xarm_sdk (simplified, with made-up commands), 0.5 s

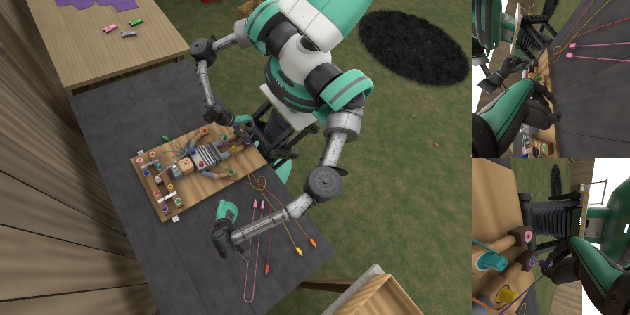R 232 33 80, -22 68 -70, -95 -32 -1, 1, tips 24 36 124, 20 59 126, 5 45 116, -9 33 67, -20 34 60. L 520 256 66, 17 -41 -90, 92 39 0, 9, tips 21 -30 124, 21 -63 125, 5 -44 116, -9 -33 67, -20 -34 60. Base. Camera 671 409 928, -34 -33 -88, -83 55 12
right.set_servo_cartesian([232.4, 32.9, 80.3, -179.5, 45.5, -71.0])
right.set_gripper_position(11)
right.move_thumb(23.9, 35.6, 124.3)
right.move_index(20.3, 58.9, 125.9)
right.move_middle(5.0, 44.7, 115.7)
right.move_ring(-9.1, 32.6, 66.9)
right.move_little(-19.7, 34.1, 60.1)
left.set_servo_cartesian([519.6, 256.2, 66.1, -179.9, 26.2, 112.9])
left.set_gripper_position(79)
left.move_thumb(21.5, -30.0, 124.5)
left.move_index(21.0, -63.4, 125.0)
left.move_middle(4.5, -44.3, 115.9)
left.move_ring(-8.9, -32.9, 66.8)
left.move_little(-19.7, -34.5, 60.2)
base.move(0.0, 0.0, 0.0)

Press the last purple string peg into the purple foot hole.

right.set_servo_cartesian([235.7, 33.1, 74.6, -179.6, 45.4, -71.2])
right.set_gripper_position(1)
right.move_thumb(23.4, 42.9, 122.0)
right.move_index(20.1, 51.7, 123.5)
right.move_middle(5.0, 44.8, 115.7)
right.move_ring(-9.4, 32.5, 66.8)
right.move_little(-19.1, 34.2, 60.2)
left.set_servo_cartesian([519.7, 256.0, 65.9, -179.9, 26.2, 113.0])
left.set_gripper_position(82)
left.move_thumb(21.8, -29.6, 124.4)
left.move_index(21.0, -63.5, 125.0)
left.move_middle(4.5, -44.4, 115.9)
left.move_ring(-8.8, -32.9, 67.5)
left.move_little(-19.1, -34.5, 60.2)
